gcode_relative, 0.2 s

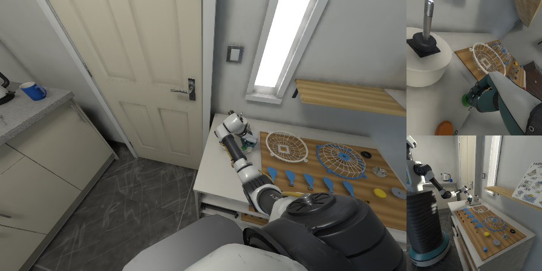R 428 -486 55, 0 0 -100, -32 -95 0, 0, tips 15 40 125, 24 51 125, 6 51 126, -10 40 66, -21 39 60. Base. Head -26 47. Camera 71 -39 705, 60 -30 -74, -44 -90 1

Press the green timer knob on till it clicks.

G91 G1 X-0.1 Y1.0 Z-10.2
M100 (thumb) -0.1 6.1 -2.7
M100 (index) -0.7 -5.1 -1.6
M100 (middle) 0.0 -4.7 -1.9
M100 (ring) 0.0 0.0 -2.0
M100 (little) -0.2 1.0 -2.1
